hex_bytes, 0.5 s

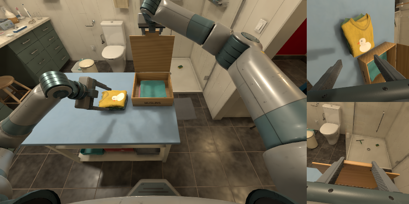R -7 263 750, -1 60 80, 100 0 1, 80. L -244 468 410, 24 83 50, 7 -53 84, 96. Base. Head 0 50. Camera 637, 0 77 64, 100 0 0

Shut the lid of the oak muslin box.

5A88005F08046FB7FB68A800800800800800800405800800800800800
